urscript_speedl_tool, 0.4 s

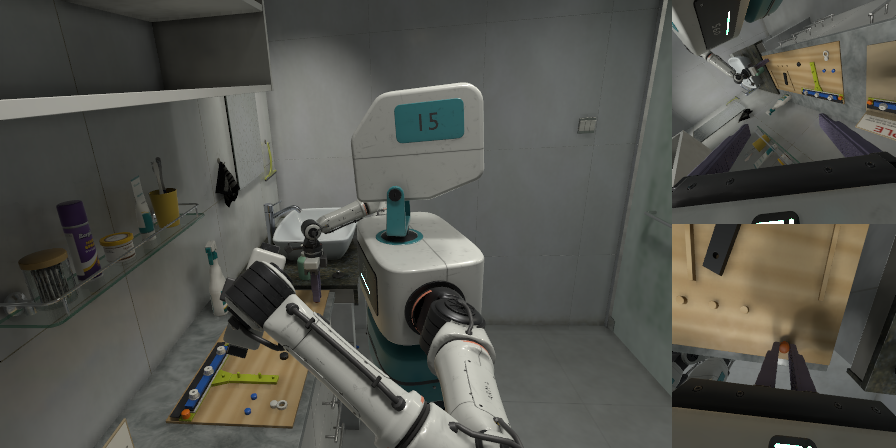R -117 729 1309, 0 100 0, 11 0 99, 18. L -169 342 617, -28 48 83, -32 77 -55, 128. Base. Camera 765, -2 33 94, 100 7 0

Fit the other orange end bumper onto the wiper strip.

speedl(in_tool([0.014, -0.014, -0.126, 0.00, 0.00, -0.09]), a=5) # right
rq_move(238) # right
speedl(in_tool([0.000, 0.000, 0.000, 0.00, 0.00, 0.00]), a=5) # left
rq_move(0) # left
set_base([0.000, 0.000, 0.000])
